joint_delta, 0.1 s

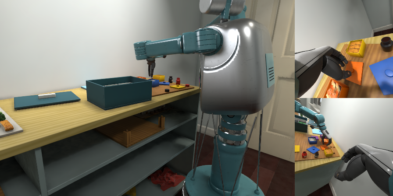R joints -3 147 -22 94 31 57 100, 499 -372 1042, -5 32 -95, 81 57 15, 48, tips 15 15 124, 21 78 126, 4 78 125. L joints 94 15 -82 82 63 -59 28, 611 -29 866, 1 -1 -100, -75 66 -1, 26, tips 15 -27 125, 24 -67 126, 6 -68 126. Torso joints 197. Base. Camera -266 1022 1068, 63 -73 -27, -75 -66 2

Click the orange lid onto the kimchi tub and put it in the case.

R500500500500500500500501t500499500i500500500m500500500 L496500499499496504500500t500500500i500500500m500500500 B500500500
